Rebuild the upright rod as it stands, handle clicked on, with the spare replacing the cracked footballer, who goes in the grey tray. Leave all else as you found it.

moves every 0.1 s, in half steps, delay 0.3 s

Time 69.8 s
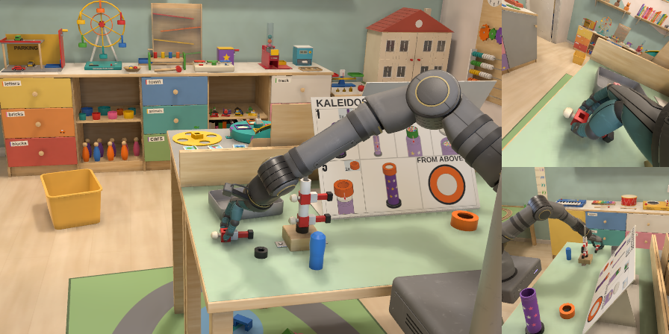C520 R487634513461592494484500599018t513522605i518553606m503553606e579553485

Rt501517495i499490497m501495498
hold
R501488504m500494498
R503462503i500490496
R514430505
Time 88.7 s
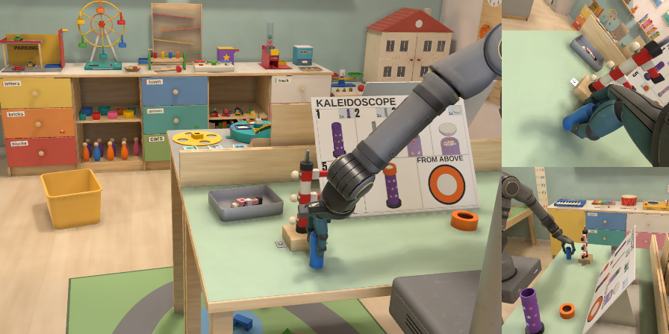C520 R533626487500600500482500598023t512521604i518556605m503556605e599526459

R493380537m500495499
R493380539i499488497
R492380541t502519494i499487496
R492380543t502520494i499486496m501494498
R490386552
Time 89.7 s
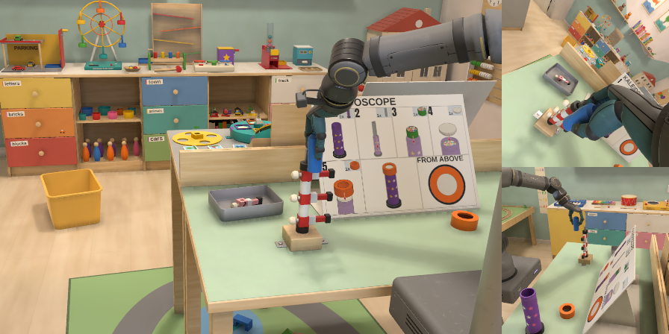C520 R530578502500600500482500598022t512521604i518556606m504556605e607523446

R496504517
hold
hold
hold
hold
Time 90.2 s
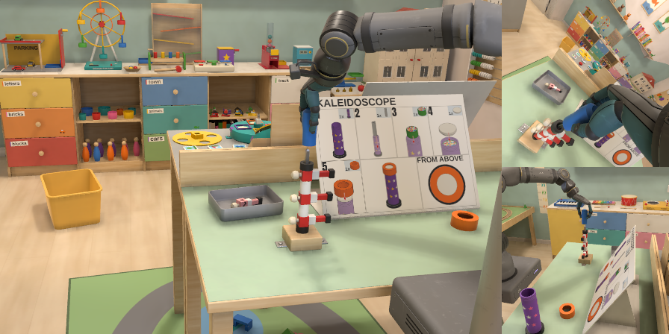C520 R528573511500600500482500598022t512521604i518556606m504556605e605523452

R501506504502500501500
R501514504503500503500
R501522504503500503500
R500528502
R500532502
R500534502
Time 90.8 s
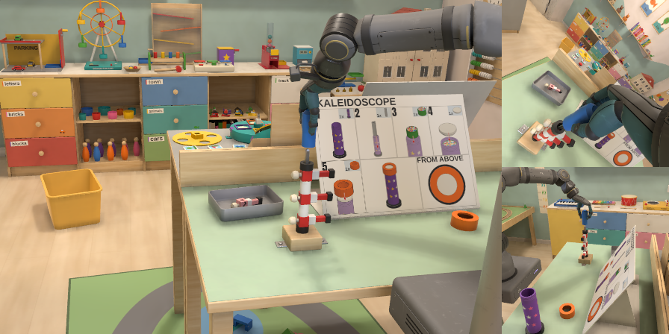C520 R528574511499600501482499598022t512521604i518556606m504556605e606523452

R500530502
R501524504
hold
hold
hold
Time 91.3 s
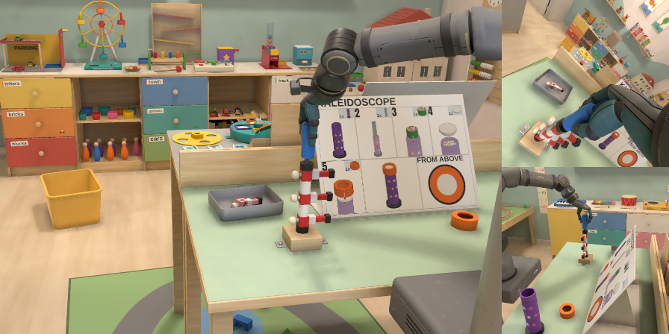C520 R528580511498600502482498598022t512521604i518556606m504556605e605523452

hold
R499504502t504530488i499479492m500491496
R499508502t505537483i499475489m500488495
R499512502t505537482i499474488
R500514502t505538481i499473487m501486494
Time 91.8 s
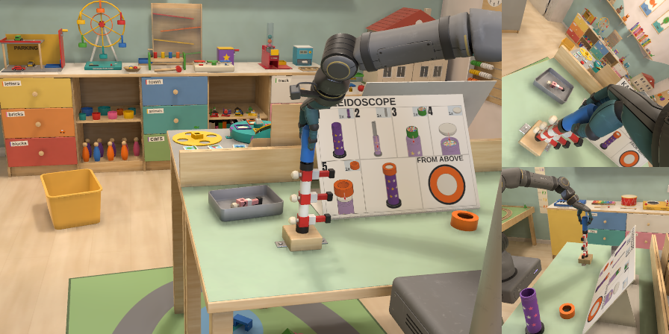C520 R528581511498600502482498598022t512521604i517556606m504556605e605523452

R500516502i497473488
R501518504
R501522504
R501526504
R501530504
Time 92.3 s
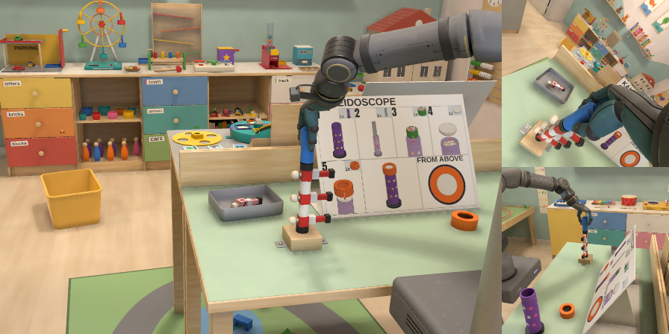C520 R528582511498600502482498598020t512522604i520555605m504555605e605523452

R499502504500500500500
hold
hold
hold
hold
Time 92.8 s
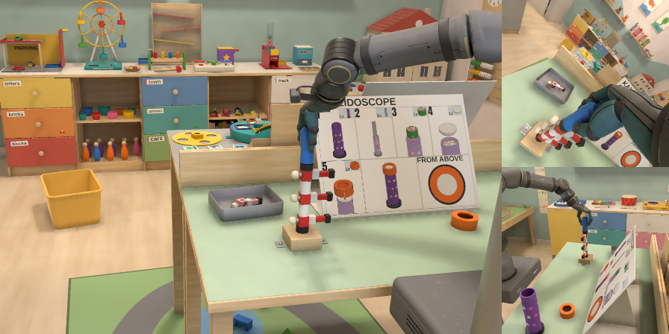C520 R528582511498600502482498598020t511522604i520554605m504554604e605523452

hold
R501500504
hold
R501498504
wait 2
R501500504498500500500t504530487i497481492m500490496
R501502504t501511497i499493498m500497499
Rt500499500i501500500m500501500
Rt500499500i501501500
R500502502t500499500i500502500m500502500
Rt500499500i500502500m500502500
